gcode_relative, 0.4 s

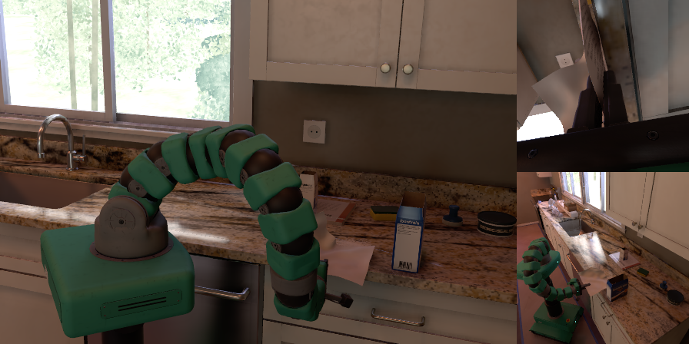R 509 -72 7, 70 71 -5, -4 -4 -100, 4. Camera -260 -1191 619, 44 86 -26, 89 -45 3

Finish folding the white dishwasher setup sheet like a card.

G91 G1 X0.0 Y0.0 Z0.0 A0.0 B0.0 C0.0 S39.7
